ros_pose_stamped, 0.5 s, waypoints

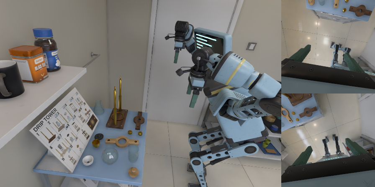R 431 -25 462, 0 0 -100, 0 -100 0, 110. L 338 381 390, 1 -4 -100, 8 -100 4, 110. Base. Camera 458 1071 754, 16 -86 -48, -97 -22 7
right_pose: {position: {x: 0.4313, y: -0.0250, z: 0.4622}, orientation: {x: -1.000, y: 0.000, z: 0.000, w: 0.000}}
right_gripper: {position: 0.1100}
left_pose: {position: {x: 0.3382, y: 0.3814, z: 0.3904}, orientation: {x: 0.999, y: 0.039, z: 0.007, w: 0.019}}
left_gripper: {position: 0.1100}
base: {forward: 0.0000, left: 0.0000, turn_left: 0.000}

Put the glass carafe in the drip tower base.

right_pose: {position: {x: 0.4312, y: -0.0249, z: 0.4624}, orientation: {x: -1.000, y: 0.000, z: -0.001, w: 0.000}}
left_pose: {position: {x: 0.2976, y: 0.4222, z: 0.3547}, orientation: {x: 0.988, y: 0.122, z: 0.011, w: 0.099}}
